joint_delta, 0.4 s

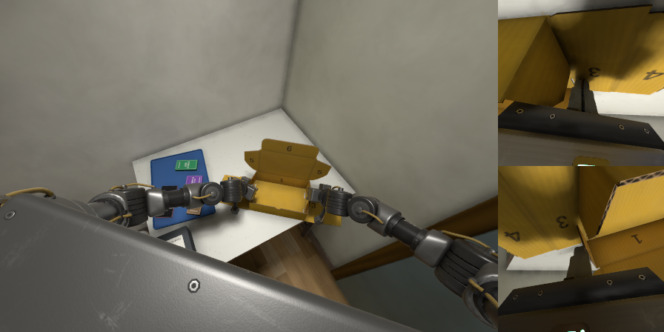R joints 41 25 -81 78 -17 -39 91, 572 -114 50, 53 24 -81, -20 97 16, 0. L joints 24 25 -66 81 -3 -45 60, 535 149 20, 59 -15 -79, 23 97 -1, 2. Torso joints 923. Base. Head 18 56. Camera 116 21 827, 53 17 -83, 30 -95 0

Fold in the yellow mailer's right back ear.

R521382550394382453531500 L500494482482536507483498 B500500500 E499500
